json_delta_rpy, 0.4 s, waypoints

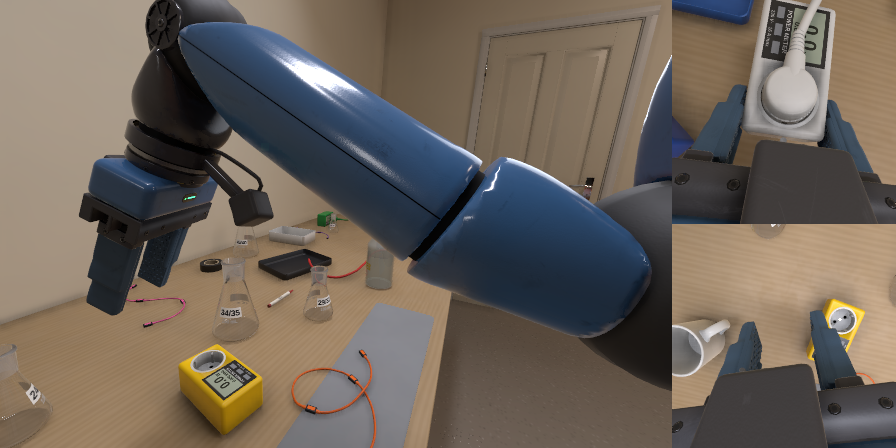R 536 -177 199, 39 12 -91, 31 -95 1, 45. L 641 290 95, 72 3 -70, 3 -100 -1, 64. Base. Camera 253 -29 324, 41 -89 -22, -90 -43 4

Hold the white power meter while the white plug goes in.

{"right": {"position": {"x": -7.3, "y": -55.7, "z": 14.0}, "rotation": {"roll": 0.8, "pitch": -0.8, "yaw": -16.5}}, "left": {"position": {"x": 9.1, "y": -20.0, "z": -43.3}, "rotation": {"roll": 0.2, "pitch": -0.7, "yaw": 9.4}, "grip": 0.57}, "base": {"forward": 0.0, "left": 0.4, "turn_left": 0.0}}
